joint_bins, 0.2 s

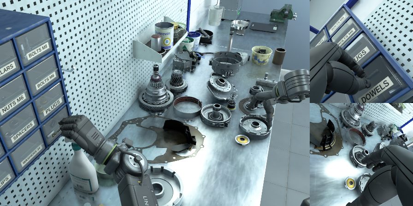R joints 152 16 -115 102 -69 69 -103, 448 8 300, 0 0 -100, 100 0 0, 81, tips 13 -10 103, 18 89 104, 3 90 105, -11 90 102, -24 88 86. L joints 43 110 -29 105 -8 -50 99, 458 634 445, 69 70 -17, -12 -12 -98, 0, tips 13 -34 105, 14 -44 105, 6 -38 52, -9 -36 47, -18 -35 42. Torso joints 637. Camera -138 622 909, 75 -30 -59, -37 -93 0

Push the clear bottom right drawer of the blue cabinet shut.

128 128 128 128 128 128 128 255 128 128 128 128 128 128 128 128 128 128 128 128 128 128 128 127 127 130 127 129 128 127 0 128 128 128 128 128 128 128 128 128 128 128 128 128 128 128 128
